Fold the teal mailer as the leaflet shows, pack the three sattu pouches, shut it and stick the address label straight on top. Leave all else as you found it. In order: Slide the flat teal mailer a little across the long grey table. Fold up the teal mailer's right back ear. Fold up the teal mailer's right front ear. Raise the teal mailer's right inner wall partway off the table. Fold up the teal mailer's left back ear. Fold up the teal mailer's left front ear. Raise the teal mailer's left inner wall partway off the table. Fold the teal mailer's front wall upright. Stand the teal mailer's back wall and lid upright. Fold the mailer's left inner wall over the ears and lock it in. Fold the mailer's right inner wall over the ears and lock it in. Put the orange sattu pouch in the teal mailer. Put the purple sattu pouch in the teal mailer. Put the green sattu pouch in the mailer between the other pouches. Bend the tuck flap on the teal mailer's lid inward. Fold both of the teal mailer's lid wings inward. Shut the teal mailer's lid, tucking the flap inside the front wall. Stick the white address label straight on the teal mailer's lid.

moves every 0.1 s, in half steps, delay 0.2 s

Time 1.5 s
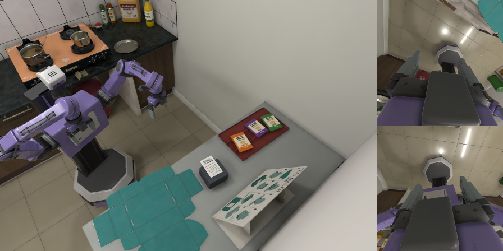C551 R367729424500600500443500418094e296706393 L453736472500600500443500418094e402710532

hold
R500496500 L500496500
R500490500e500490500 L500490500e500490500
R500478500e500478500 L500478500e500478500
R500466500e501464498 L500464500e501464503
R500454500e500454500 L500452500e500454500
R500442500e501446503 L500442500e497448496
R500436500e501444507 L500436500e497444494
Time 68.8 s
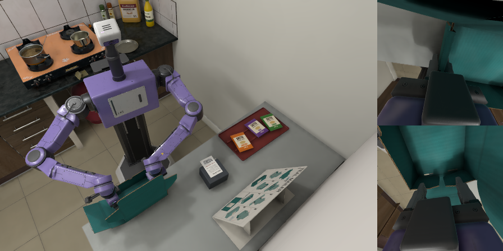C551 R404780360500600499559499420075e326726390 L453794394505600504419507442015e499720456

L503544499506500494508
R499512493
L500536500506500497508
hold
hold
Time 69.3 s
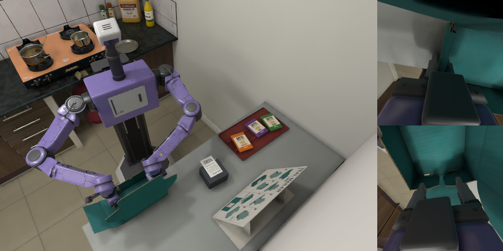C551 R404780360500600498560499420075e326726390 L453796394507600504419508442017e498720456

R501512494
R498498492503504499519 L500522500505500496492e494516499
R490456488503516499500 L498518499503500499500
R476424481504534500500 L498514499502500501500
R461422468503552499500e478464504
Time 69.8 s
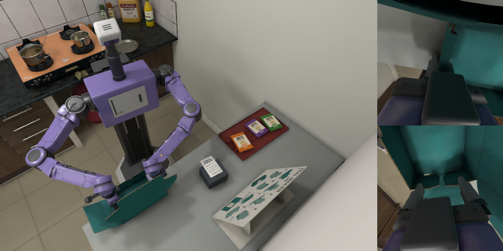C551 R403779360500600499559499419094e325726390 L453797394506600504419507442016e498721456

R443458458502564501500 L503512504507500495500
R432492448500570500500 L503512504508500493494
R429504442500572500500
R429506442500572500500
R431506443500572500500
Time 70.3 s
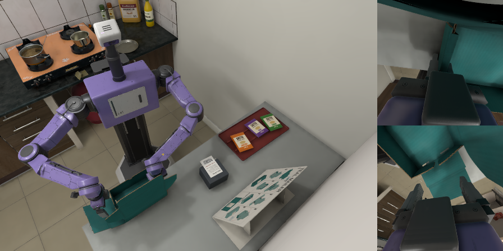C551 R391768351501600500515500401094e318719393 L453797394502600501419503442013e501722458

R430508444500572500500e477496513
R431508443500572500500e480498512
R428508444500572500500e483502511
R428506444500572500500
R428508444500572500500
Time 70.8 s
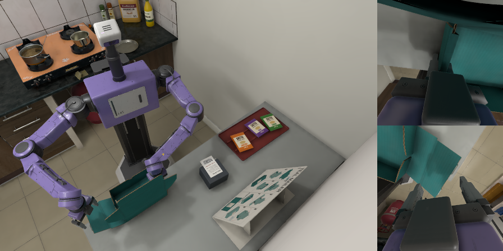C551 R378769341501600500466500406094e314718395 L453797394502600501419502442013e501722458

R432512445500570500500
R440528450500562500500
R456552463500548500500
R478590482500530500500
R505598503
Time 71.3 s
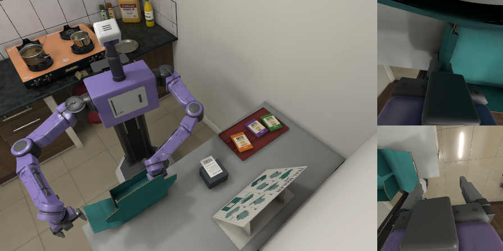C551 R362773329501600500422501438094e312717397 L453797394502600501419502442013e501722458

R540550528e505520498
R565482544
R575432551
R572420552
R570426551
